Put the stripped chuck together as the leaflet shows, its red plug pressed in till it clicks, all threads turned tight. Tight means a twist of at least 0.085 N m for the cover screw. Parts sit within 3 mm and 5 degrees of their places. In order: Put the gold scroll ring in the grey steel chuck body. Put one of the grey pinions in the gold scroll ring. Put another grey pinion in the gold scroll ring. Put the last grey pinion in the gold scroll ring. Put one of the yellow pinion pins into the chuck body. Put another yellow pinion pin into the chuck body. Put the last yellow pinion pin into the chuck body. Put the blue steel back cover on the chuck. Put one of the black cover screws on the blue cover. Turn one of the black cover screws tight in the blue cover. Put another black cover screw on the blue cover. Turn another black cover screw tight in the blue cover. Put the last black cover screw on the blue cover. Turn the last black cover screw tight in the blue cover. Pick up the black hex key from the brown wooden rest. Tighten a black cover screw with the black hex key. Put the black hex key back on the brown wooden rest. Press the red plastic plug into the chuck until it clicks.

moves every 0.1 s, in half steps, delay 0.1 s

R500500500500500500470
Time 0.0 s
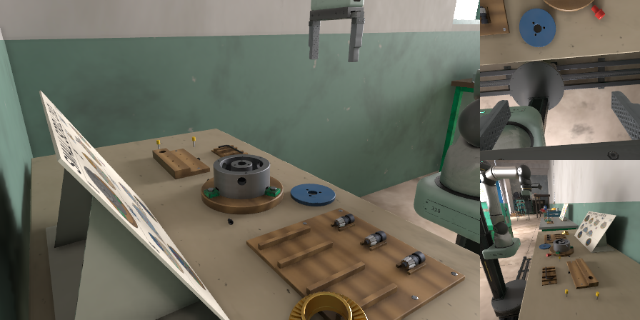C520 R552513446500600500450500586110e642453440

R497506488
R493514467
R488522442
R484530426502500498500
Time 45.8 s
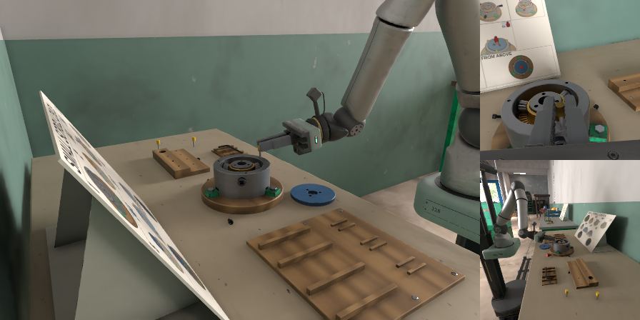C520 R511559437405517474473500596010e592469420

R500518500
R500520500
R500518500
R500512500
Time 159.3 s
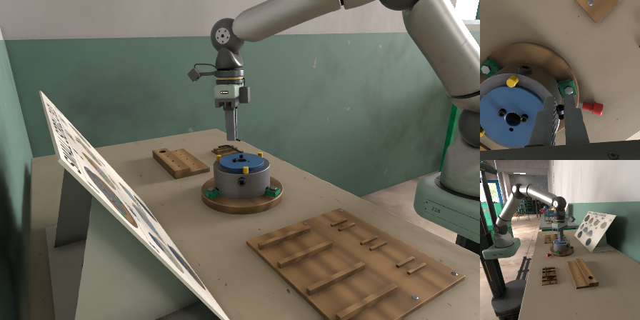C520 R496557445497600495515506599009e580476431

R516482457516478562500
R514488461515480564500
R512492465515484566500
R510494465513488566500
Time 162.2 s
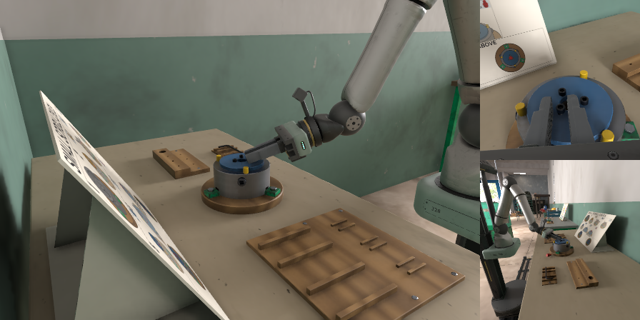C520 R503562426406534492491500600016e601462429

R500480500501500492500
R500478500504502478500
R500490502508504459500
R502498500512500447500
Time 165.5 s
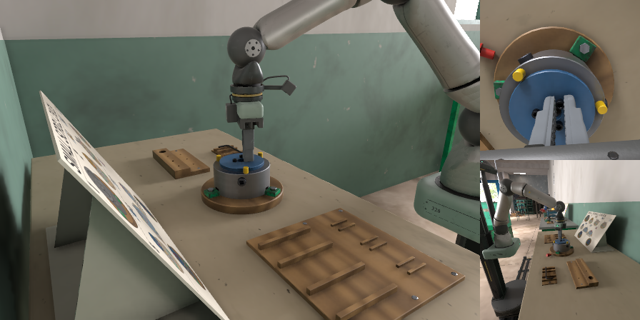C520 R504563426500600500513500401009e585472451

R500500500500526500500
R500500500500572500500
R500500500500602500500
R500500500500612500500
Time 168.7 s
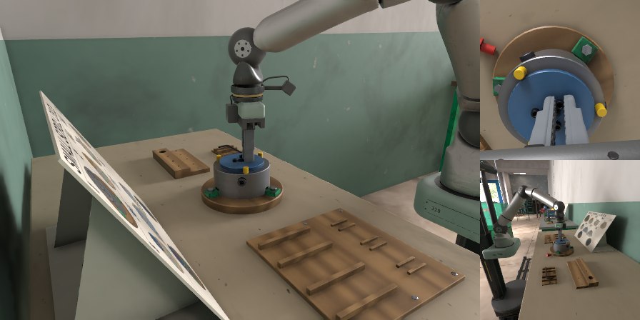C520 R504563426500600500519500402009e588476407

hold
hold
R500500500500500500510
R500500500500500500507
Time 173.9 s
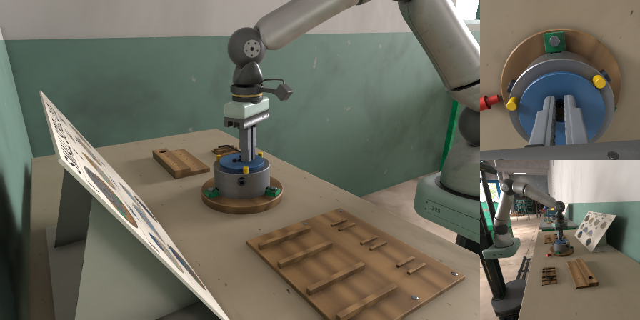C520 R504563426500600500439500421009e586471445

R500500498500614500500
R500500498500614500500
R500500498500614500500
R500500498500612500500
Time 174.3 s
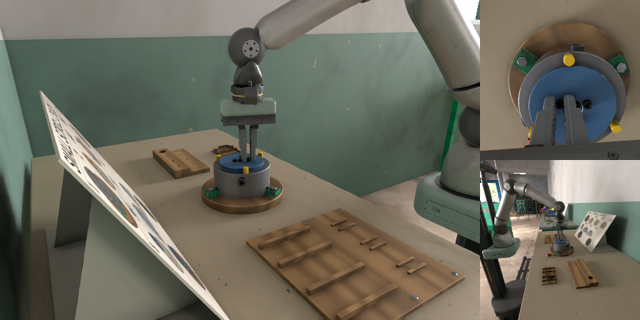C520 R504563426500600500400500496009e587470439

R498500498500612500500
R498500498500614500500
R498500498500614502500
R498500498500614502500
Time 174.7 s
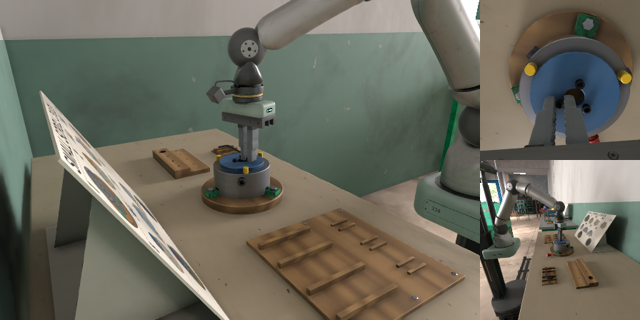C520 R505563426500600500432500574009e587470434

R498500498500614500500
R498500500500612500500
R498500500500612502500
R498500500500614502500
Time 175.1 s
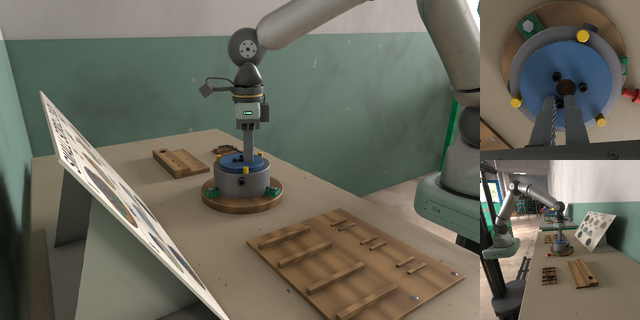C520 R505563426500600500512500599009e588470428

R498500500500614500500
R498500500500614500500
R498500500500614502500
R498500500500614502500
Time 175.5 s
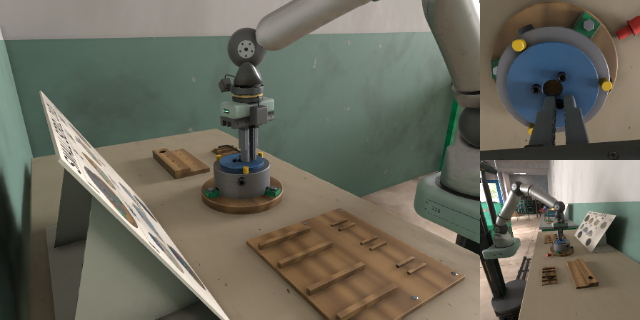C520 R505563426500600500584500554009e588471422

R498500500500614500500
R500500500500614500500
R500500500500612502500
R500500500500612500500
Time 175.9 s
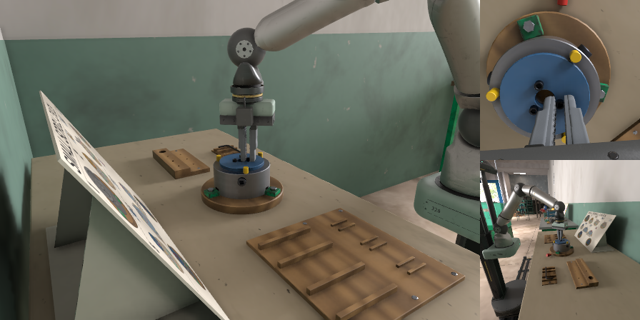C520 R504564426500600500595500470009e588472416

R500500500500614500500
R500500500500614500500
R500500500500614500500
R500500500500606500500
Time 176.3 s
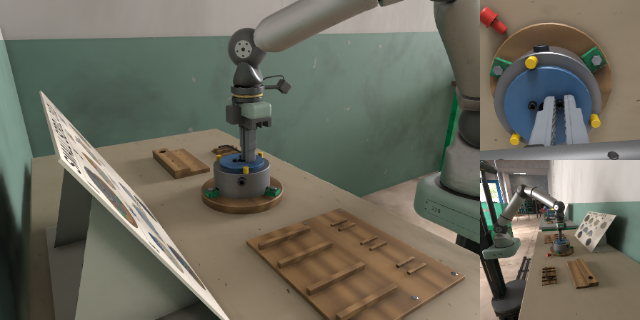C520 R504564426500600500539500408009e588475410

R500500500500566500500
hold
hold
hold
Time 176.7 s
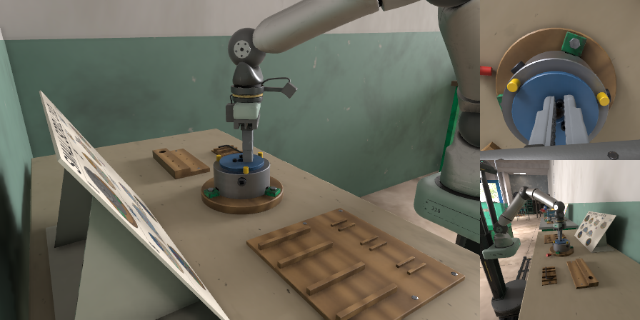C520 R504564426500600500489500401009e588477405

R500500500500500500510
R500500500500500500507
hold
hold
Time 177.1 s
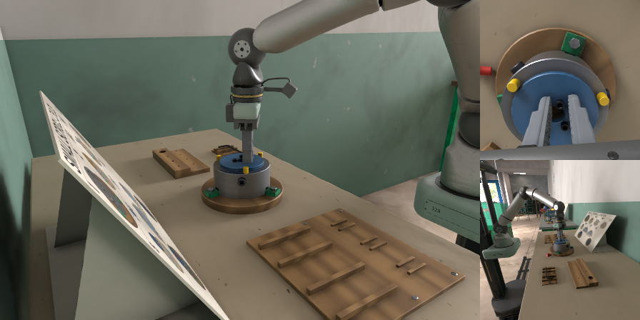C520 R504564426500600500489500401016e588477405

R500500500500474500500
R500500500500428500500
R500500502500396500500
R500500500500388500500
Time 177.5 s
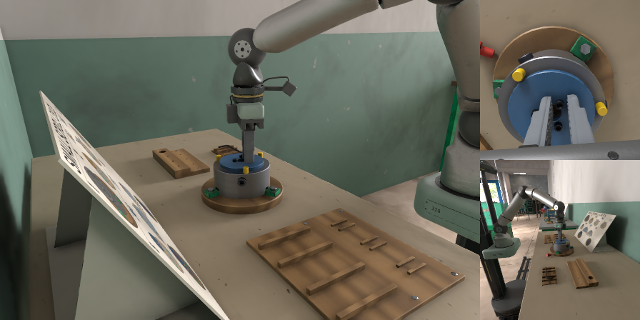C520 R504564426500600500525500403016e588476408

R500500498500386500500
R500500500500386500500
R500500500500388500500
R500500500500388500500
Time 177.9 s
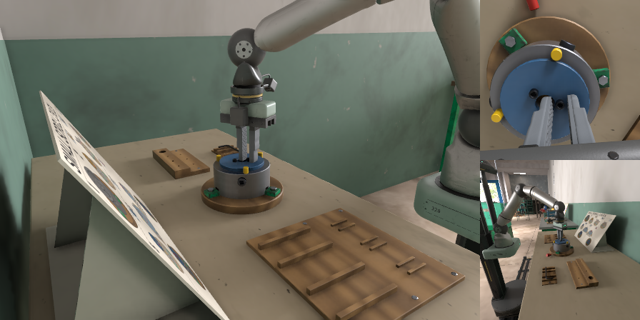C520 R504564426500600500590500457016e588473415

R500500500500386500500
R500498500500386500500
R500500500500386500500
R500500500500386500500
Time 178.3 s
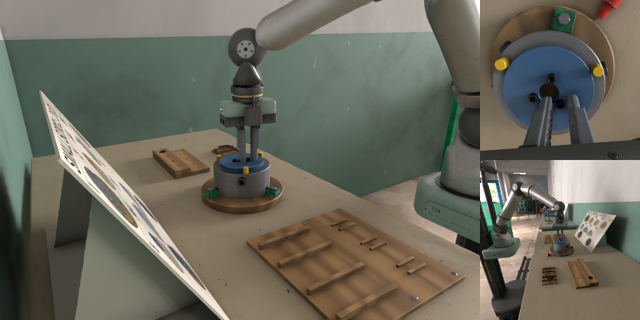C520 R504563426500600500591500541016e588471421

R500500500500388500500
R500500500500388500500
R500500500500386500500
R500500500500386500500
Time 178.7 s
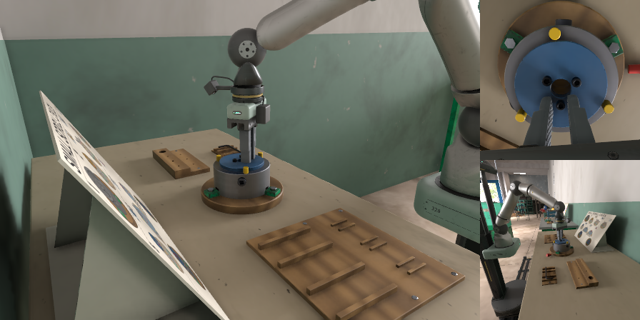C520 R504564426500600500527500596016e588470427

R500500500500386500500
R500500500500388500500
R500500500500388500500
R500500500500386500500
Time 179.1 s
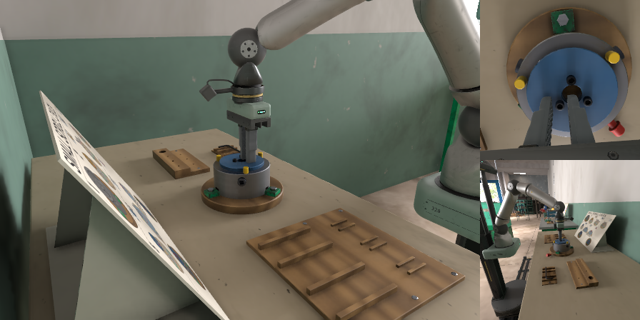C520 R504564426500600500444500583016e588470432

R500500500500386500500
R500500500500386500500
R500500500502386500500
R500500500500388500500
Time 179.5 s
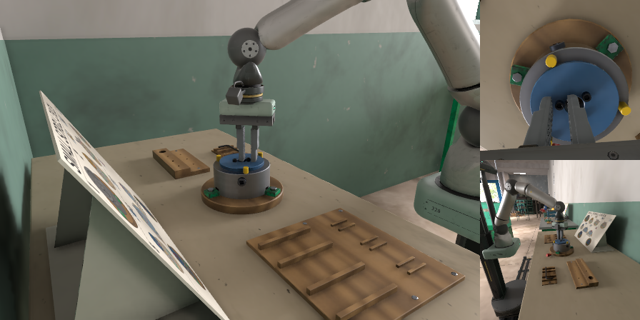C520 R504564426500600500401500510016e587470438

R500500500500388500500
R500502500500386500500
R500500500500386500500
R500500502500388500500
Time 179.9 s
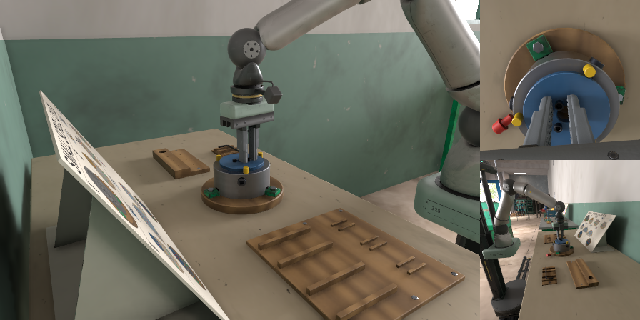C520 R504564426500600500428500431016e586471443

R500500500500388500500
R500500500500386500500
R500500500500412500500
R500500500500458500500
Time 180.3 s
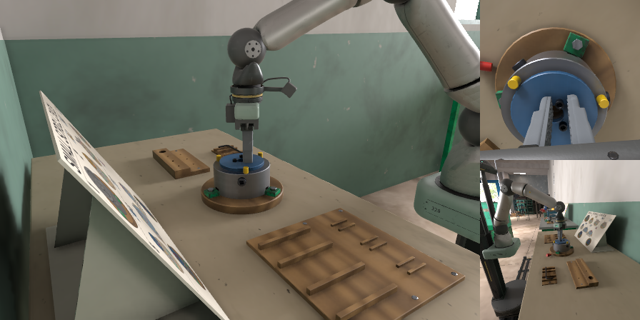C520 R504564426500600500503500400016e585472449

hold
hold
R500500500500502500484
hold
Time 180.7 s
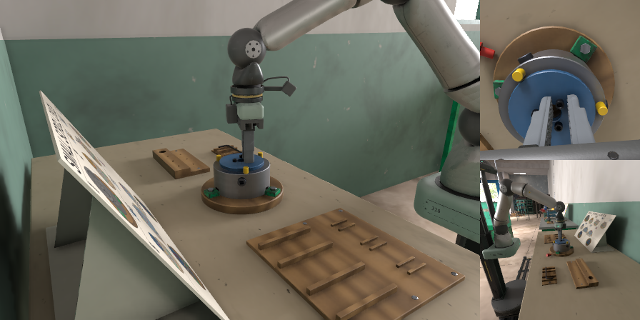C520 R504564426500600500514500401016e585472451

hold
hold
R500500500500508500500
R500500500500548500500
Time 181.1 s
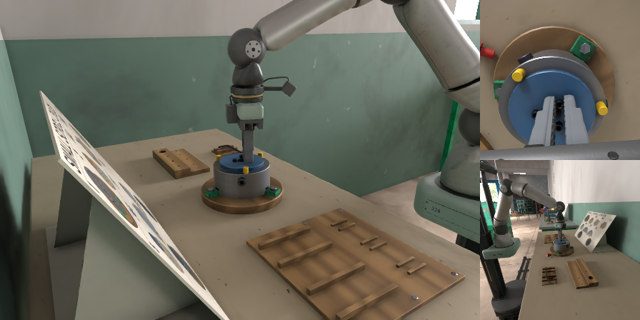C520 R504564426500600500514500401009e585472451

R500500500500592500500
R500500500500610500500
R500500498500612500500
R500500498500614500500
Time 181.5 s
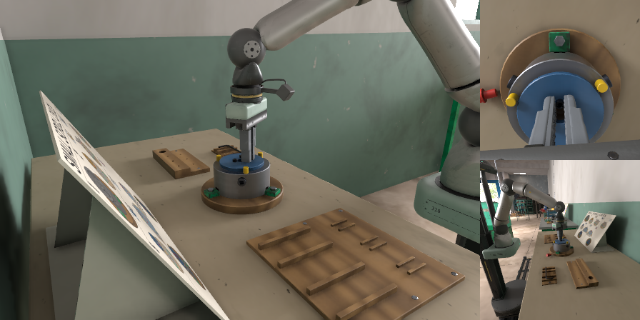C520 R504564426500600500448500415009e586471446

R500500498500614500500
R500500498500612500500
R500500498500612500500
R500500498500614500500
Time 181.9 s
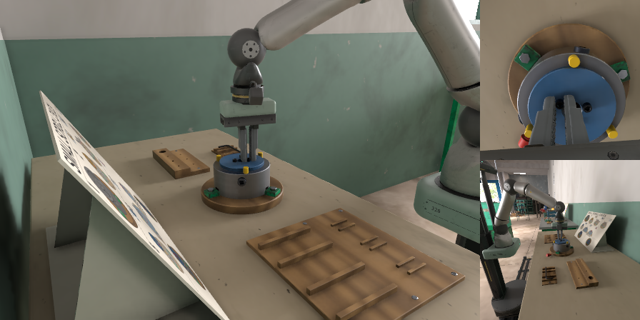C520 R504564426500600500401500485009e587470441

R498500498500614500500
R498500498500612500500
R498500498500612502500
R498500498500614502500
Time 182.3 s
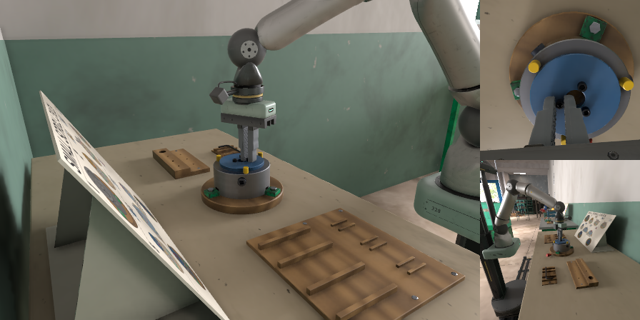C520 R505564426500600500418500557009e587470435

R498500498500614500500
R498500498500614500500
R498500500500614500500
R498500500500614502500
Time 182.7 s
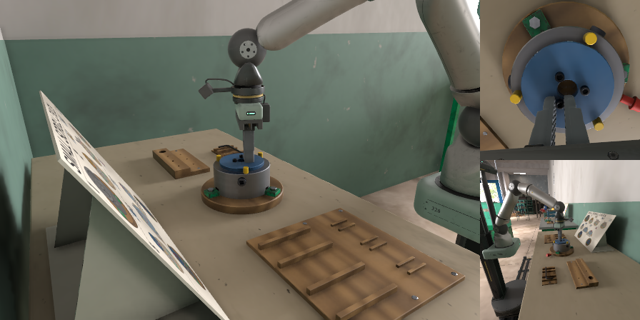C520 R505564426500600500502500600009e588470430

R498500500500612502500
R498500500500612500500
R498500500500614500500
R498500500500614500500
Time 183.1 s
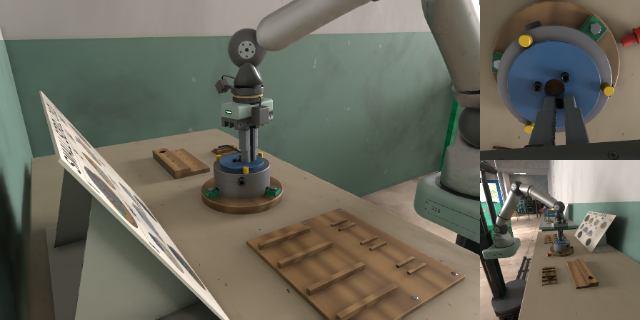C520 R505564426500600500578500563009e588471424

R498500502500614500500
R498500502500614500500
R500500502502614500500
R500500502502614500500
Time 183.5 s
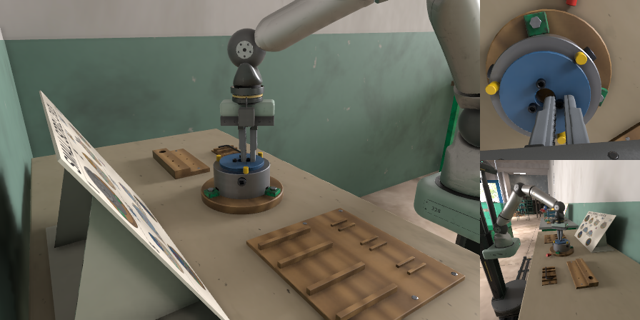C520 R504564426500600499600500492009e588472418

R500500502500612500500
R500500500500612500500
R500500500502614500500
R500500500502614500500
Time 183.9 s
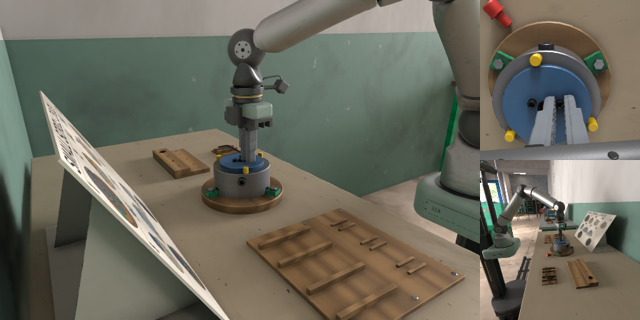C520 R504564426500600500549500413009e588474411

R500500500500604500500
R500500500500564500500
R500500500500522500500
R500500500500504500500
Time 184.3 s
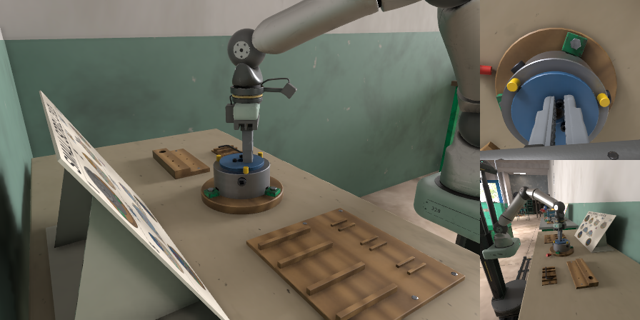C520 R504564426500600500491500400009e588477405

hold
R500500500500500500510
R500500500500500500507
R500500500500492500500
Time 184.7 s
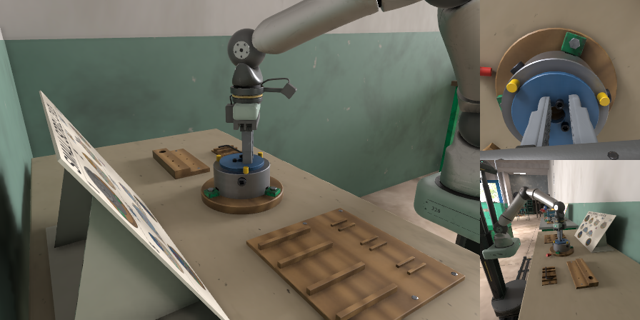C520 R504564426500600500489500401019e588477405

R500500500500452500500
R500500500500410500500
R500498500500392500500
R500500500500388500500
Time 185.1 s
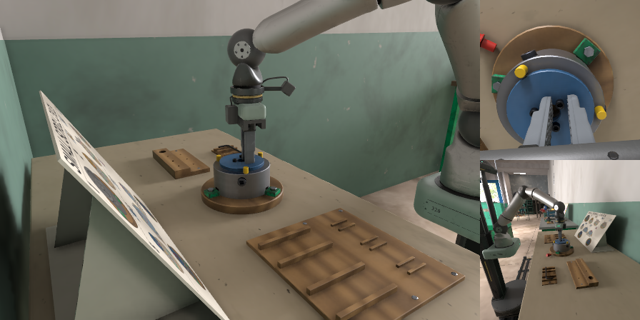C520 R504564426500600500534500406016e588476408

R500500500500388500500
R502500500500388500500
R500500500500388500500
R500500500500388500500
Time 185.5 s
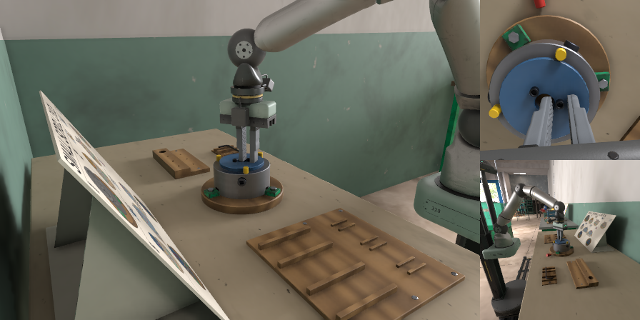C520 R504564426500600500594500465016e588473415

R500500500500388500500
R500500500500388500500
R500500500500388500500
R500500500500390500500
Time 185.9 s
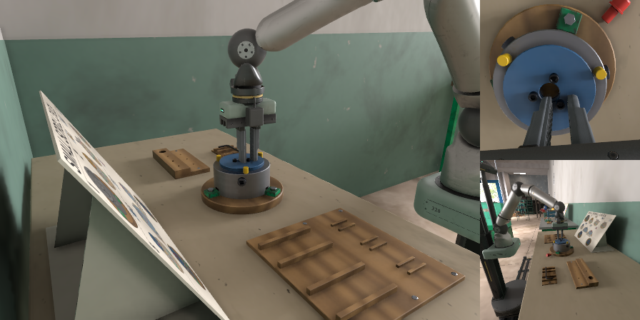C520 R504564426500600500588500548016e588471421

R500500500500388500500
R500500500500388500500
R500500500500390500500
R500500500500390500500
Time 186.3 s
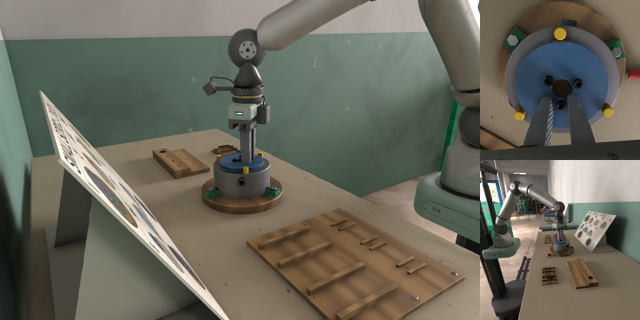C520 R504564426499600500522500598016e588470427

R500500500500388500500
R500500500500388500500
R500500500500388500500
R500500500502388500500
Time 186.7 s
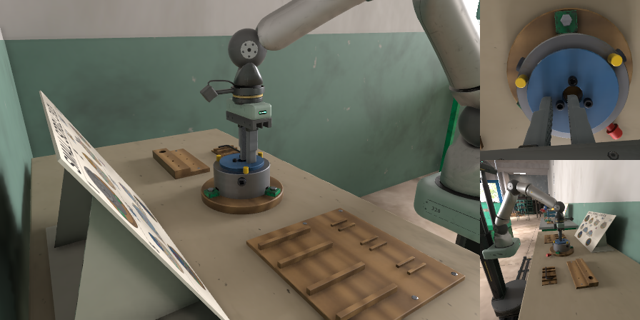C520 R504564426500600500441500580016e588470433

R500500500502388500500
R500500500500388500500
R500500502500388500500
R502500500500388500500
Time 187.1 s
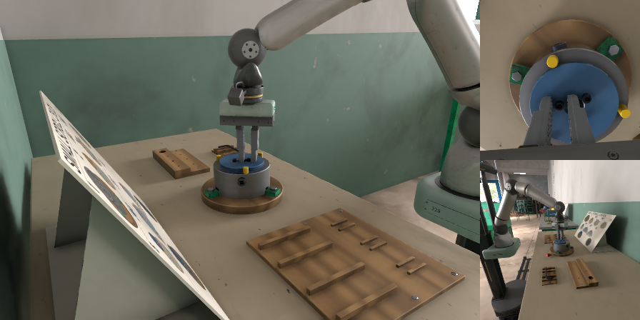C520 R504564426499600500400499507016e587470438

R500500498500388500500
R500500500500390500500
R500500502500390500500
R500500502500388500500
